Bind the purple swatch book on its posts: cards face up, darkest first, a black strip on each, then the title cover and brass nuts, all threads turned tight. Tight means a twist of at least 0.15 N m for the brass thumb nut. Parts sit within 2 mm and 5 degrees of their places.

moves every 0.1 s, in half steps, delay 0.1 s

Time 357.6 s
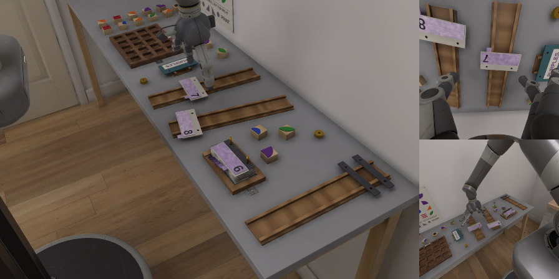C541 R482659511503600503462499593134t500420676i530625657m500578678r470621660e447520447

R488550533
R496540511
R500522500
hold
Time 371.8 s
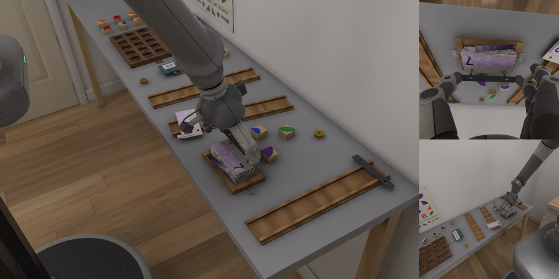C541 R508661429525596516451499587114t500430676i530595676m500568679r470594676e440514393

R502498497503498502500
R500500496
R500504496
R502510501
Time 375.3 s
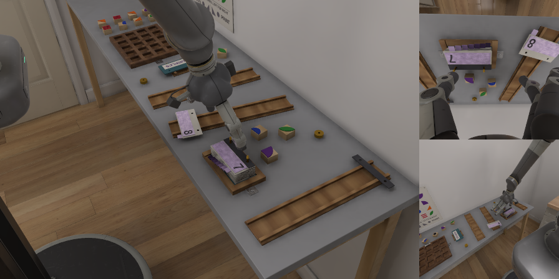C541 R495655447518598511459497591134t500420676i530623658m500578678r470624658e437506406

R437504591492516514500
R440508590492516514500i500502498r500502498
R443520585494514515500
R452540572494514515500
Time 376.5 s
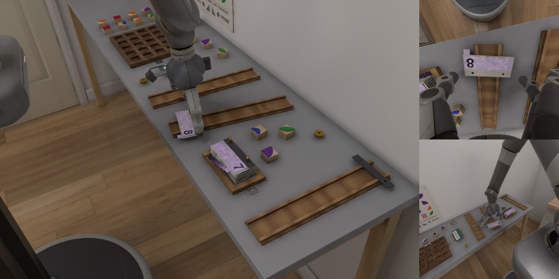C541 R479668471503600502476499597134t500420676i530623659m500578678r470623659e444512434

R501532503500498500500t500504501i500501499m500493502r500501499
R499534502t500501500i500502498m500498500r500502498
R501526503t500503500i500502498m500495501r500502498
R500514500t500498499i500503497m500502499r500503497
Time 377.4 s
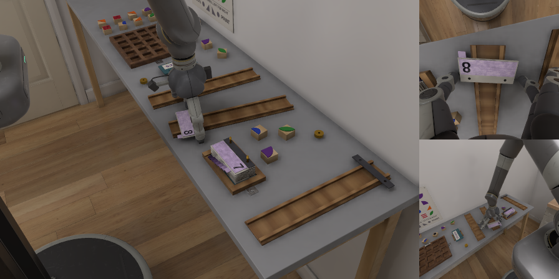C541 R479675472503600502475499597128t500423676i530621660m500574678r470621660e447517437

Rt500509502i500501499m500488502r500501499
Rt500505500i500504497m500496500r500504496
Rt500507499m500498499
Rt500501500i500503497m500496500r500504496
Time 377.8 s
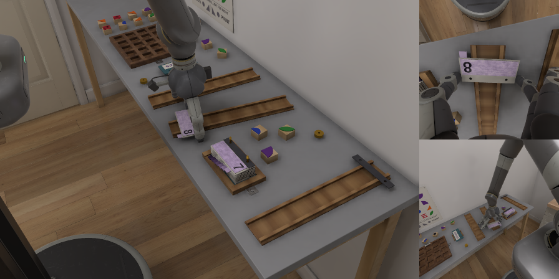C541 R479675472503600502475499597117t500430676i530623658m500570678r470620661e447517437

Rt500506501i500498502m500483501r500500499
Rt500513502i500493506m500470501r500497503
R500492500t500516502i500493506r500494504
R500480500t500522501i500492506m500471499r500494504
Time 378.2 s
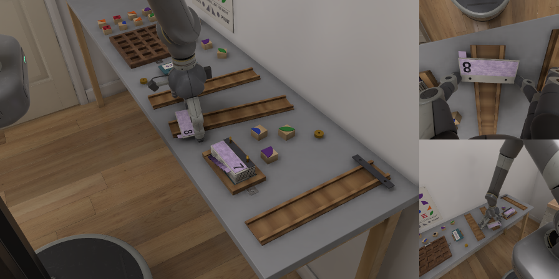C541 R479674472503600502475499597114t500427676i530618662m500565679r470616665e447517437

R501460498500498500500i500492506r500493505
R502438497499496502500i500492506r500492505
R512430484499492502500i500492505r500492505e477464443
R527434460501490503500e482472430
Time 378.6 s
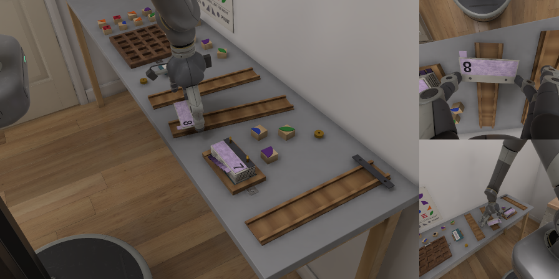C541 R480662470503600502472499596113t500429676i530609669m500566679r470606671e442510430

R543452440501488503500t500519501i500496502r500494503e491486431
R553476427501488503500i500494503m500472499r500495503
R556496421499488502500i500493504m500473499r500495502
R557502420499488502500r500496502
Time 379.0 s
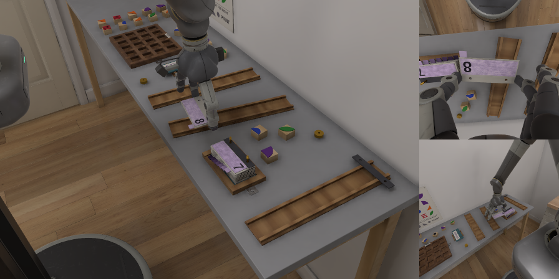C541 R490656455501600502463498593114t500429676i530602673m500566679r470600674e441509415

R559504421499488502500t500518501i500495502
R557504420499488502500r500496501
R554506425497488501500t500519501i500497501m500470499r500497501
R547510433497490501500t500520501i500497501m500470499
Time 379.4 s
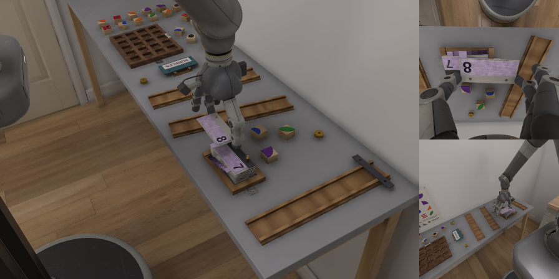C541 R503657437499600502454498589114t500429676i530597675m500566678r470595676e444514404

R536514449500494500500
R522520469500496500500
R511518485
hold
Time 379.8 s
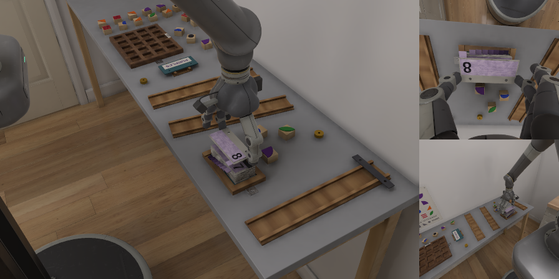C541 R508660429499600502451498587114t500429676i530594676m500566678r470595676e447520399

R500500500
hold
hold
R500502500500502500500
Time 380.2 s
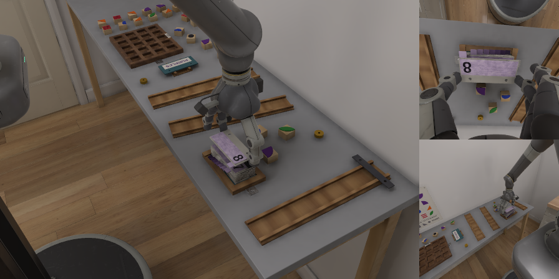C541 R508661429499600501451498587114t500429676i530594676m500566678r470595676e447519400

R500506500
R501510498
R501514498
R500514500
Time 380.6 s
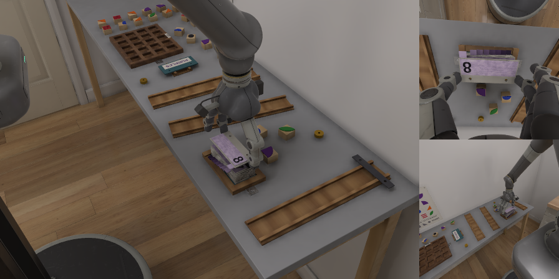C541 R508663429499600502452498588114t500429676i530594676m500566678r470595676e448521400

R498512499
R498506499
R500502500
hold
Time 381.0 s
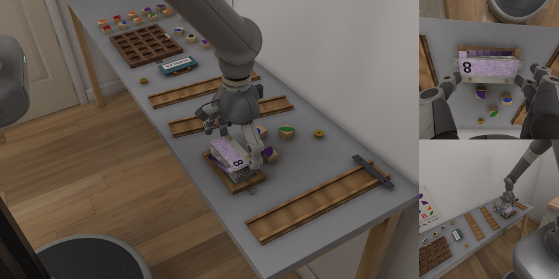C541 R508664429499600502452498588114t500429676i530594676m500566678r470595676e449522400

hold
hold
R499502502
hold
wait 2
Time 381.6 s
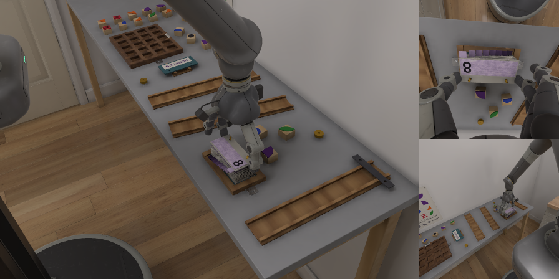C541 R508665429499600502452498588114t500429676i530594676m500566678r470595676e449522400

R500506500t500510501m500485500
R500512500t500499500m500500501
Rt500498500m500501500
R500502500t500497500m500502500
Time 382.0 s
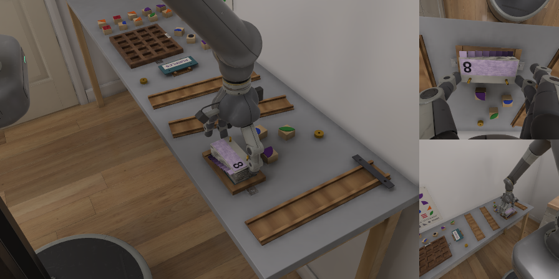C541 R508666429499600502452498588117t500427676i530594676m500568679r470595676e450523400

Rt500496501m500503500
Rt500493501i500509496m500510500r500508496
Rt500494500i500519490m500509500r500519490
R500496500t500497500i500520489r500520488
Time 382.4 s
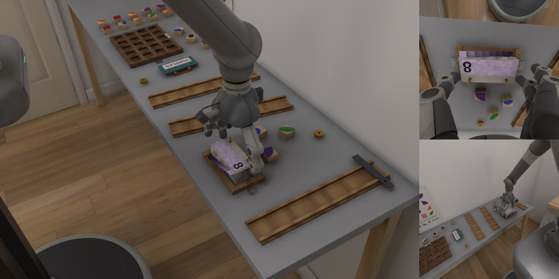C541 R508666429499600502452498588132t500421676i530603673m500576679r470603672e450523400

R500478500i500516489r500516489
R503458499501500498500i500511491r500511491
R524444495502502497500i500509492r500509493
R549444491503502495500i500507494r500506495
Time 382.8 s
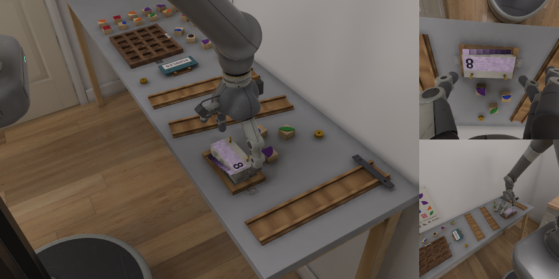C541 R510658429501600502452498588134t500420676i530620660m500577679r470621660e446519399

R575468490505500491500
R591492485506500490500r500502499
R598502485507500488500
R598502485508500486500
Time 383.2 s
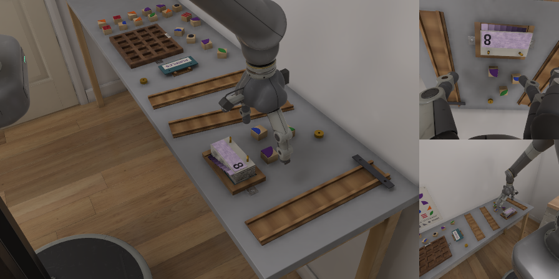C541 R529654426508600506452498588134t500420676i530624657m500577679r470625657e450525396

R598502485508502486500
R598504485506502485500
R600504486506500485500
R599504487506500485500
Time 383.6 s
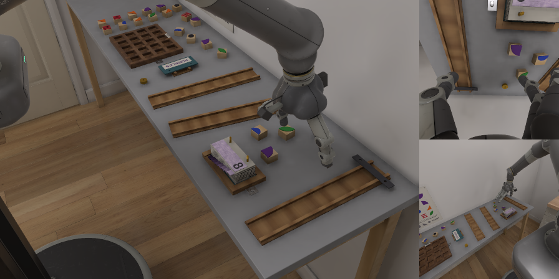C541 R551655422517598511453498588134t500420676i530624657m500577679r470624658e456537394

R598504485507500483500
R597506486507500483500
R593510486506502485500
R588516488507502488500
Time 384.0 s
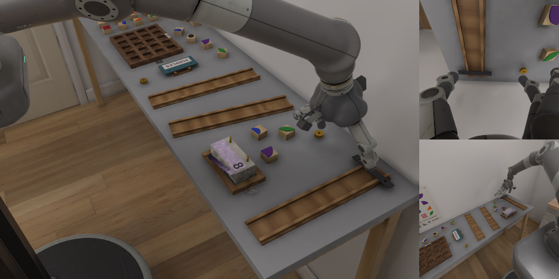C541 R572656418527595516453498588134t500420676i530624657m500577679r470624658e462554396

R574532491507500488500
R560550492505500487500
R535554495502502488500
R514544499
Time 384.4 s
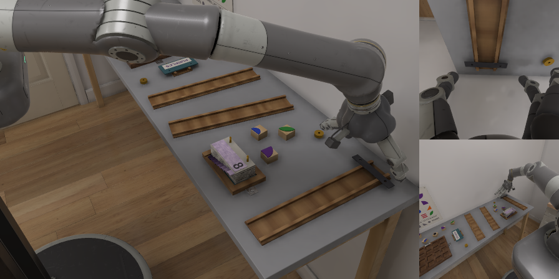C541 R585665416534592520453498588134t500420676i530624657m500577679r470624658e466575402

R504522500500500496500
R502510501
hold
hold
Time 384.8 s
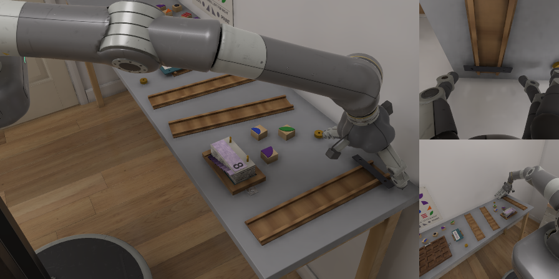C541 R585668416535591520453499588134t500420676i530624657m500577679r470624658e466577402

R500514500t500501499
R498532499t500502500m500498500
R499536502t500506501i500496503m500491502r500498501
R500526500t500501500i500501500m500499500r500501499
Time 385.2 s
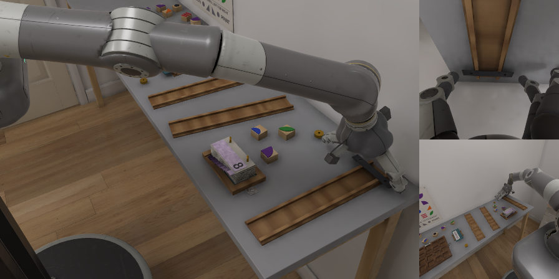C541 R585674416535591520453499588126t500423677i530622659m500573679r470621660e466582403

R500512500t500505501i500497502m500493501r500499500
Rt500499500i500502499m500501499r500504496
Rt500498499i500502499m500503498r500505496
Rm500505499r500503497
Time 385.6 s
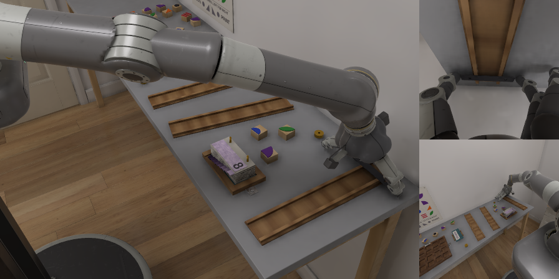C541 R585675416535591520453499588127t500423676i530624657m500574678r470622660e466583404

R500500500r500505496
hold
R500502500
hold
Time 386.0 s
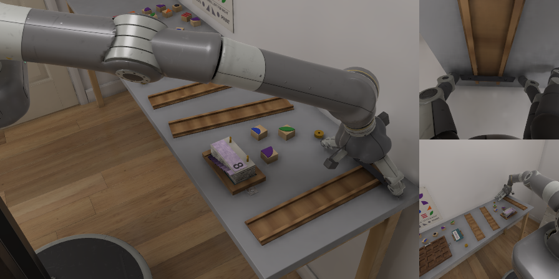C541 R585675416535591520453499588131t500422676i530625657m500576678r470624657e466584404

hold
R500500500t500506500m500497500
Rt500507500m500489500
Rm500489500
Rt500508501m500496500
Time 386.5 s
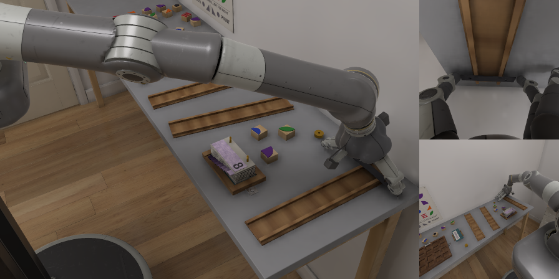C541 R585675416535591520453499588118t500426675i530625657m500568678r470625657e466584404

Rt500503501
Ri500498502m500492501r500498502
Rt500506502i500494505m500482501r500494505
Rt500511502i500493506m500477501r500493506
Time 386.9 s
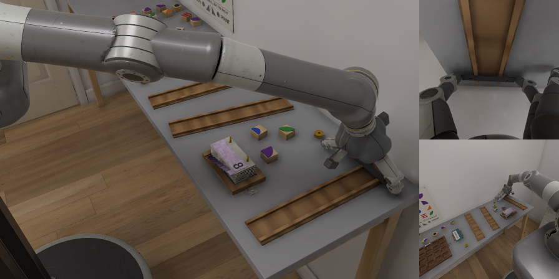C541 R585675416535591520453499588116t500427676i530623659m500566679r470623659e466584404

R500498500i500492506m500480501r500493506
R500486500t500516501i500492506m500479500r500492506
R498468499i500492506r500492506
R496442500i500492505r500492506
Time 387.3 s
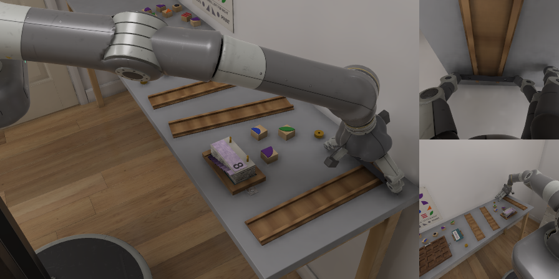C541 R585672416535591520453499588114t500427676i530613666m500565679r470613666e466580403

R489426503502498501500t500515501i500492505r500492505
R473436503i500492505m500478500r500495504e484418454
R458456506i500492505
R448464507i500492504r500497502
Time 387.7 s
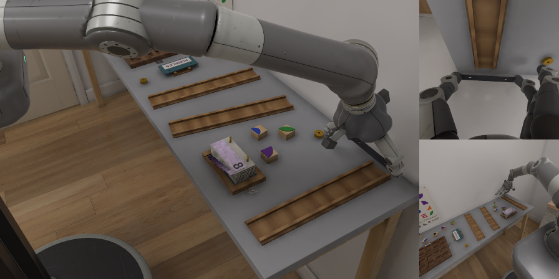C541 R580659417535591520453499588114t500428676i530604672m500565679r470606671e463562394

R434476511500498500500i500495502r500498501
R420490512
R408500512i500496502
R401502513t500514501r500498501
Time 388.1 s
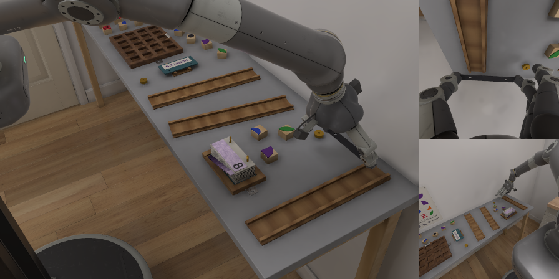C541 R564656420536591520452499588114t500428676i530598675m500565678r470604672e455543386

R395504514
R394502516501498503500
R396504517
R397504515r500498501
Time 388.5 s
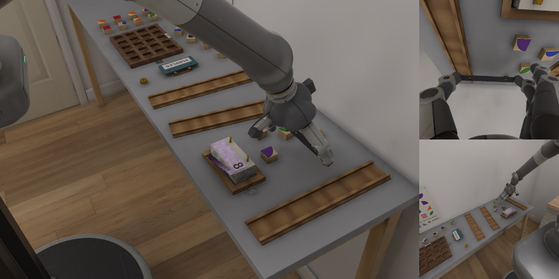C541 R541656423536591521452499588114t500428676i530595677m500565679r470602673e447527385

R397504515501498503500
R397502515
R402506515
R410510513499498502500r500498501
